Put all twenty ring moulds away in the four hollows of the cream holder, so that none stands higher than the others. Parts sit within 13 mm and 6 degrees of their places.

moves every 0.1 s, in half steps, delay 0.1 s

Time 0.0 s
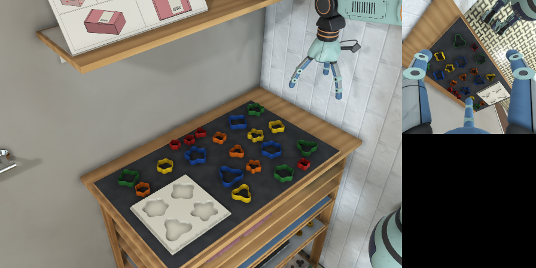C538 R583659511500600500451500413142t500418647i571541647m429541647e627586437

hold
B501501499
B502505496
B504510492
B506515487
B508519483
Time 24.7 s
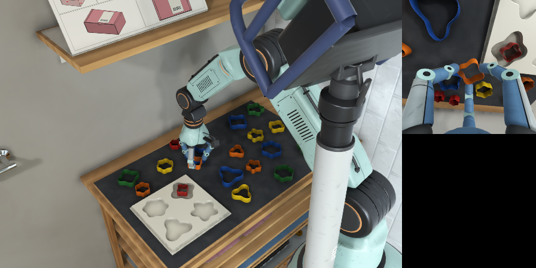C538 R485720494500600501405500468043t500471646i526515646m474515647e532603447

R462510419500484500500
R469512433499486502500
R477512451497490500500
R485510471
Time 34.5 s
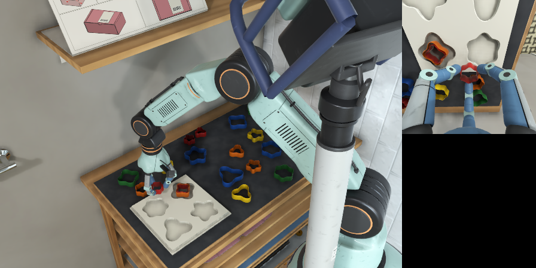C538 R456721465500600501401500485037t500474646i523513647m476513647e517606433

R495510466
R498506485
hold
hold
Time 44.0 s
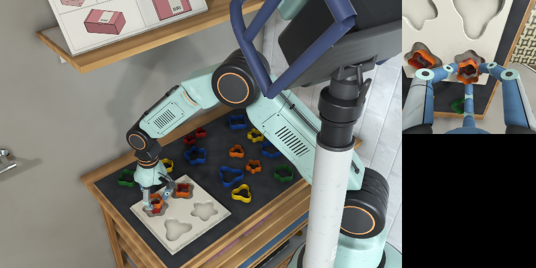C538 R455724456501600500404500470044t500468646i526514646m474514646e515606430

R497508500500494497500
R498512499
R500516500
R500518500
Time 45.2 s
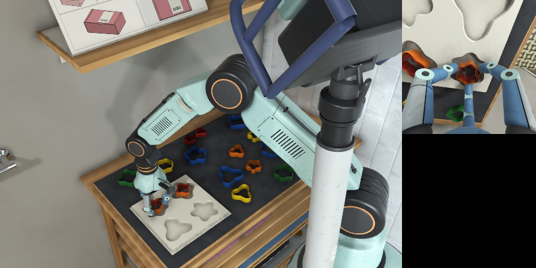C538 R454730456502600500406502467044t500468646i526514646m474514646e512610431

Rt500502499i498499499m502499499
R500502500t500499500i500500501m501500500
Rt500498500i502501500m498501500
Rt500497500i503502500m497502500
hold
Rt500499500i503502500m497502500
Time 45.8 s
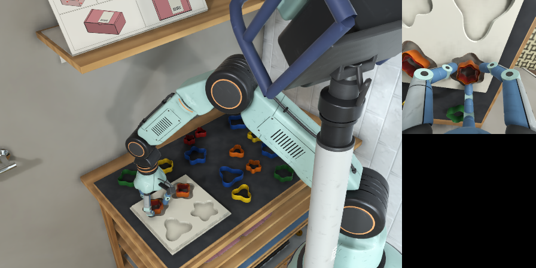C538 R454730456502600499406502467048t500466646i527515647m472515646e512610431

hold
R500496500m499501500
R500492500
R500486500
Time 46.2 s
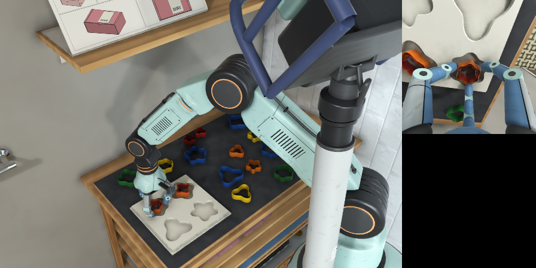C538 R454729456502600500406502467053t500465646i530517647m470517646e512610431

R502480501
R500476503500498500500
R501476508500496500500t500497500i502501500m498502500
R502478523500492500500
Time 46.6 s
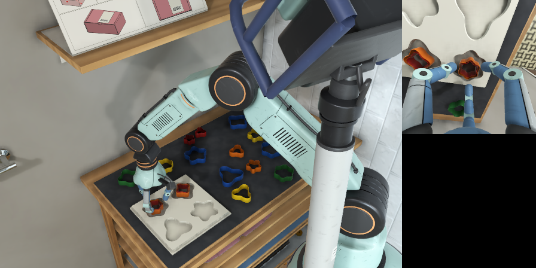C538 R454725457502600500406502466053t500465646i530517647m470517646e513608430

R504480541500486500500t500498500
R506486561499478502500i501501500
R508494576499472502500
R507500586500468500500
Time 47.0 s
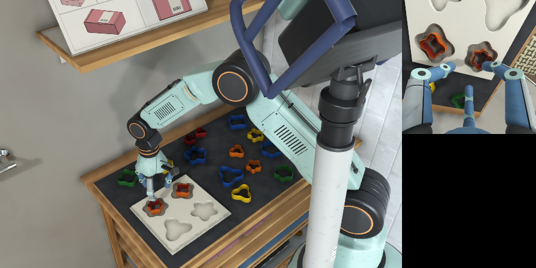C538 R455721467501600499411501455058t500463646i532518647m468519647e515607433

R506500590500466500500
R507502589502466501500
R507504589502468501500
R507508586502470501500
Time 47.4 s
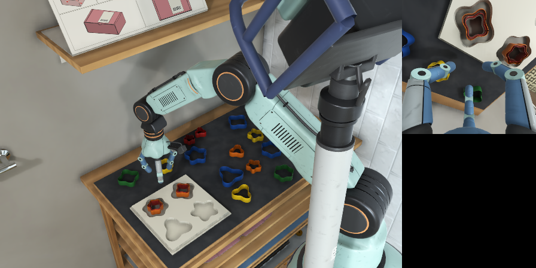C538 R457721486501600499425501434058t500463646i532519647m468519647e516613442

R507510580500470503500
R504510565500474503500
R503508548500482500500
R503506530501490498500
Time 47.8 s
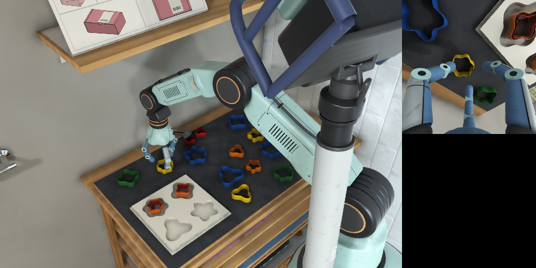C538 R459723502500600499440499420058t500463646i532519647m468519647e517621451

R501506514
R499502504502498501500
hold
hold
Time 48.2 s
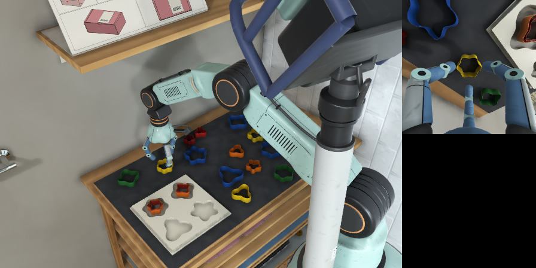C538 R459724505500600499443500418058t500463646i532519647m468519647e516625453

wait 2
R500502500
hold
R500506500
R501510498
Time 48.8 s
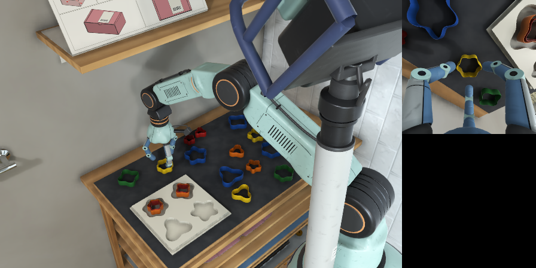C538 R459724505500600500443500418058t500463646i532519647m468519647e516624453

R501516498
R500518500
R500520500
R500520500502498501500t500505500i495497500m504497500
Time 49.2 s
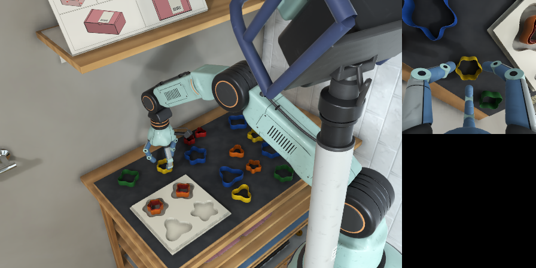C538 R459727505500600500443500418058t500463646i532519647m468519647e516626454

R500516500
R500512500500500500500t500505500m504497500
R500508500t500505500i495497500m504498500
Rt500505500i495497500m504498500
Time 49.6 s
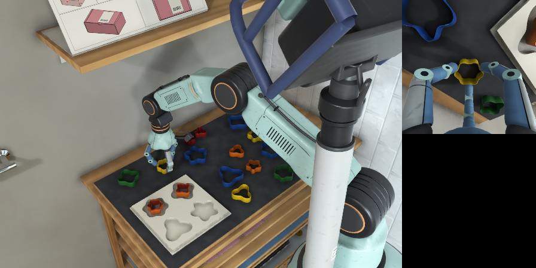C538 R459731505500600500444500417049t500467646i528516647m471516647e515627454

R500502500t500502500i496498499m503498499
Rt500503499i495497498m505497498
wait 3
R500496500
R500490500
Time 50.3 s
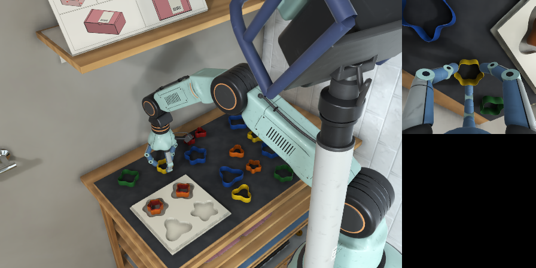C538 R459731505500600500444500417047t500469647i527516647m472516646e515628454

R500482500
R500474500
R498470499
R498468493500502500500
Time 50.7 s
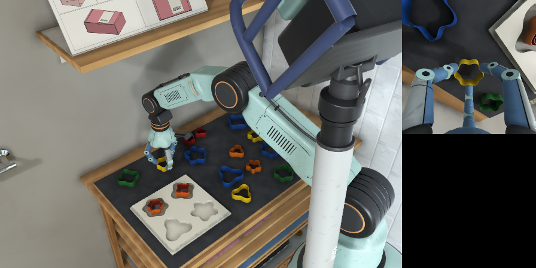C538 R459728505500600500444500417047t500469647i527516647m472516646e516626454

R499472480500504500500
R498474463500506500500
R495480442500510500500
R495486427500512500500
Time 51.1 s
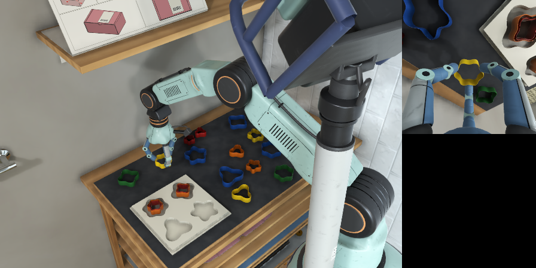C538 R458722500500600500441500419047t500469647i527516647m472516646e517620450

R494494415500514500500
R493498411498514499500
R492502408498514499500
R493504411500514500500
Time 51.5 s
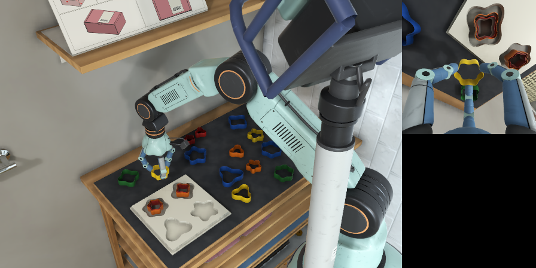C538 R457720483500600500434500425047t500469647i527516647m472516646e517611441

R494506413500514500500
R494508418498514499500
R495512432497512500500
R495512451499508502500
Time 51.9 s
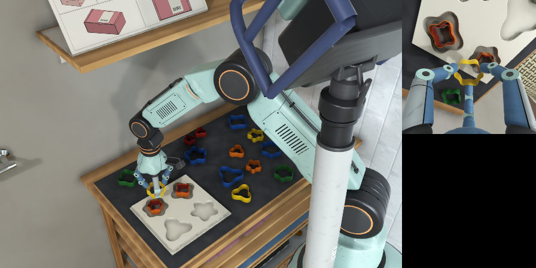C538 R455721464500600501426501433047t500469647i527516647m472516646e516606433

R497508470500504500500
R499506486
hold
hold
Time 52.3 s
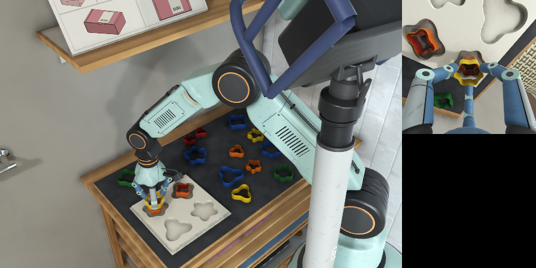C538 R455723457500600501423500436047t500469647i527516647m472516646e515606429

hold
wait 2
R500500500500502500500
hold
R501504498
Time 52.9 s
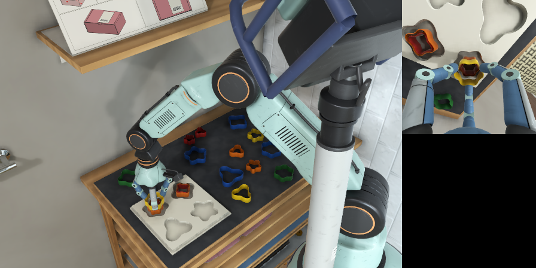C538 R455724457500600500423500436047t500469647i527516647m472516646e515606430

R501506498
R500512500
R500518500
R500518500
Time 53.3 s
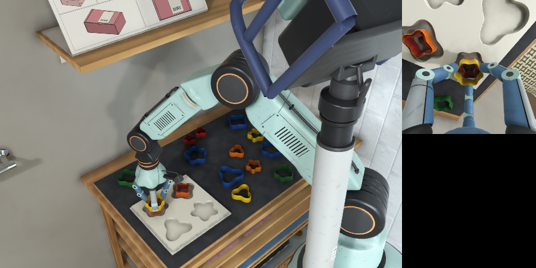C538 R455725456500600500423500436047t500469647i527516647m472516646e515606430

R500516500
R500514500
R500512500
hold
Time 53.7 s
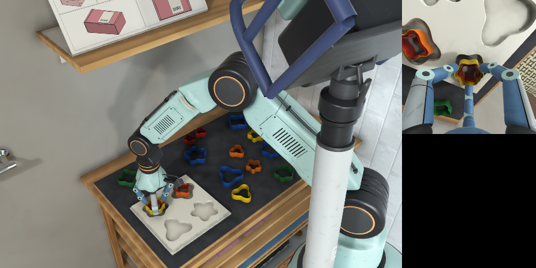C538 R455729456500600500423500436047t500469647i527516647m472516646e513608430

R500502500
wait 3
Rt500502499i498498499m502499499
R500502500t500499500i499500500m501500500
Rt500498500i502501500m498501500
Rt500496500i503502500m496502500
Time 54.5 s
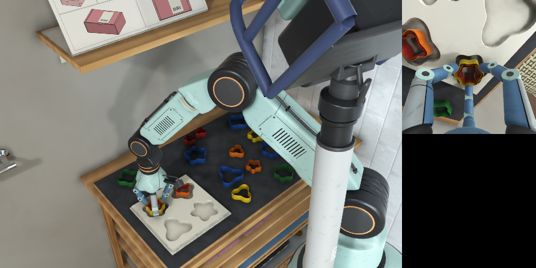C538 R455730456500600500423500436048t500468647i527516647m472516646e513609431

Ri503502500m497502500
Ri503502500m499501500
hold
R500496500
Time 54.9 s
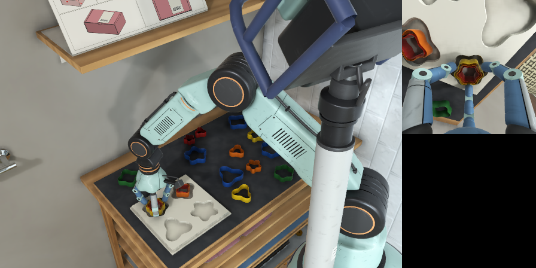C538 R455730457500600500423500436055t500464647i531518647m469518646e513609431

R500492500
R500486500
R500480500
R500476503
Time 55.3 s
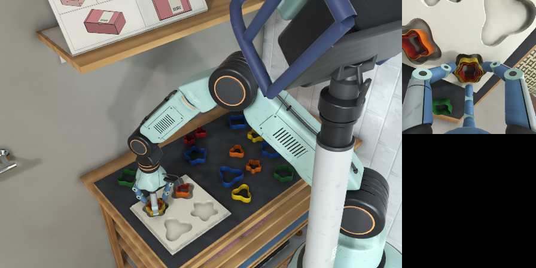C538 R455727457500600500423500436056t500464647i531518647m469518646e513608430

R502476510t500504500i496497500m503498500
R507478525498502499500t500504499i495497498m504498499
R513482543498504499500t500504500i496498500m503498500
R517488565500506500500t500503499i496498499m503498499
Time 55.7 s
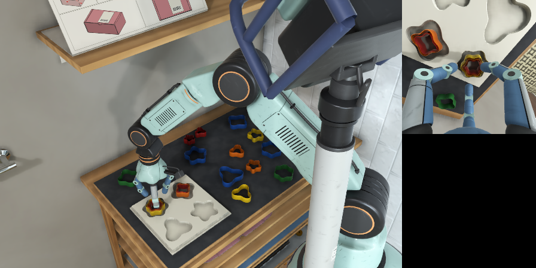C538 R456722460500600500422500437049t500467646i528516646m472516646e516606431

R522494581501506498500t500499501i501501501m499501501
R526498592500506500500t500503499i496498499m504498499
R528500596500508500500t500500501i501500501m500500501
R528500596500508500500
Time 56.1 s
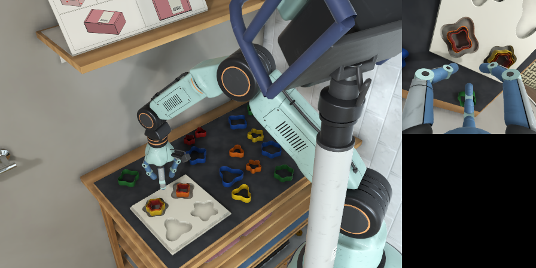C538 R461721478500600499419500441044t500469646i526515646m474515646e518607438

R528500596501508498500
R528502596501508498500i501501500
R528502596502508501500
R528500596502508501500
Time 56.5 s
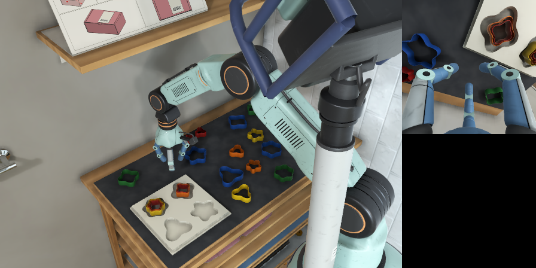C538 R467721499501600499416500446046t500469647i527516647m473516647e521613448

R528500596501508498500
R526502595501508498500
R526506595502508501500
R526508592502508501500
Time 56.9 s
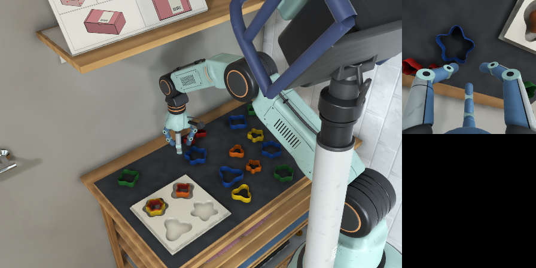C538 R473721520501600499413501451046t500469647i527516647m473516647e524622459

R524510588500506500500
R520510571500506500500
R515510553
R508508531503502500500
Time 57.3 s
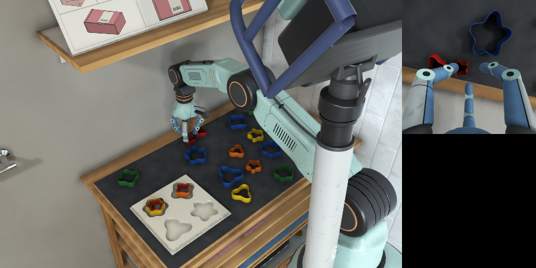C538 R479723537501600499410500455046t500469647i527516647m473516647e526636469

R504506514
R500502506
hold
R500500500
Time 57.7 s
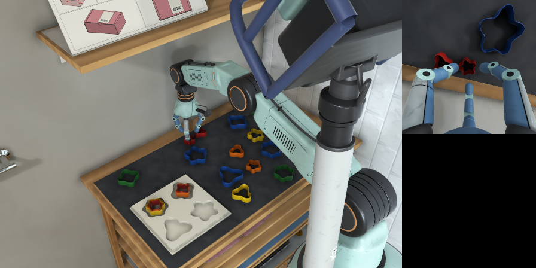C538 R479724540501600500410501456046t500469647i527516647m473516647e527641471

hold
hold
hold
R503502500499500502500
R503506500
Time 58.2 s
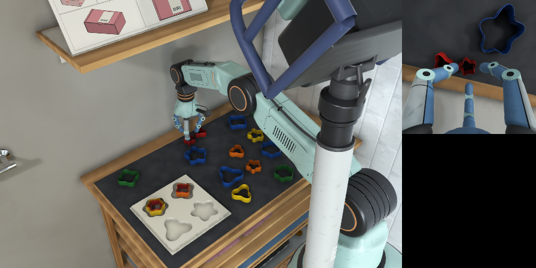C538 R479724540501600500410501456046t500469647i527516647m473516647e527641471

R503510500502500501500
R501516498
R500518500
R500522500
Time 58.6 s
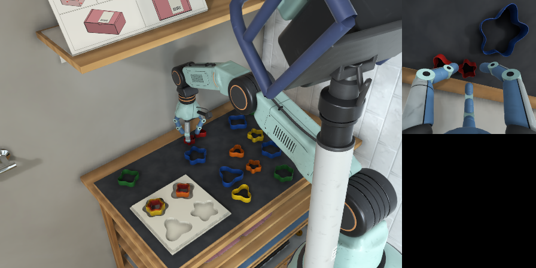C538 R480727539500600500410500456046t500469647i527516647m473516647e527640471

R500520500t500506500i495497500m505497500
R500516500
R500514500t500506500
R500508500t500506500i495497500m505497500
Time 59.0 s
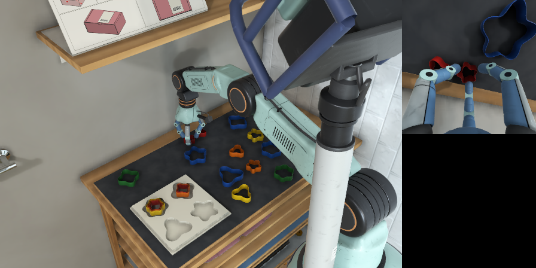C538 R480731540500600500410500456037t500474647i524514647m477513647e527643471

Rt500506500i495497500m505497500
R500500500t500501500i495497500m500499500
Rt500504498i497498498m504497498
Rt500505497i495497497m507496497
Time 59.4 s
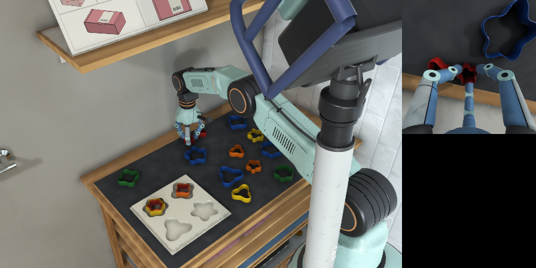C538 R480731540500600500410500456033t500476648i521512648m478513648e526643471

hold
Rm506496497
hold
hold
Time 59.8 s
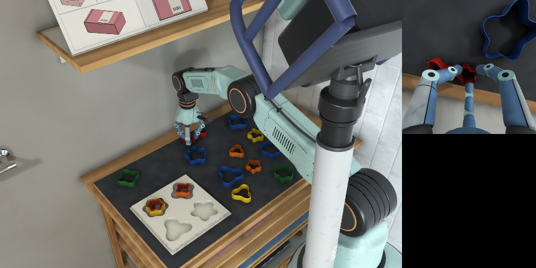C538 R480731540500600500410500456032t500477647i521512646m479513647e526643471

R500496500
R500490500
R500482500
R500476500
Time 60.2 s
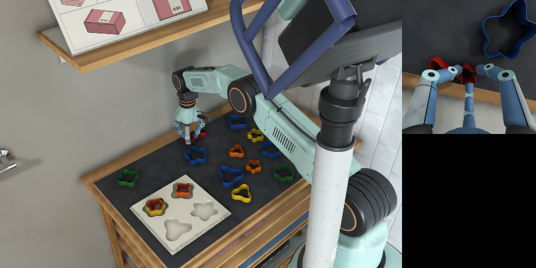C538 R480730540500600500410500456032t500477647i521512646m479513647e527642471

R500470497
R501468493
R504470477
R507474458500498500500
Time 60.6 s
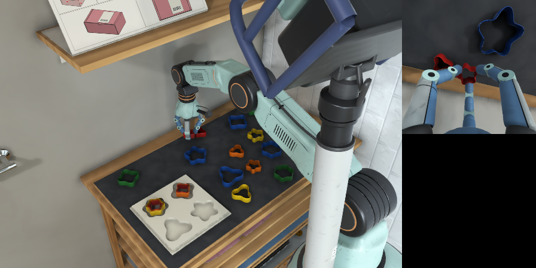C538 R480724538500600500410500456032t500477647i521512646m479513647e527638470

R510478434498496499500
R511486417498496499500
R515492404500496500500
R517496401499496502500
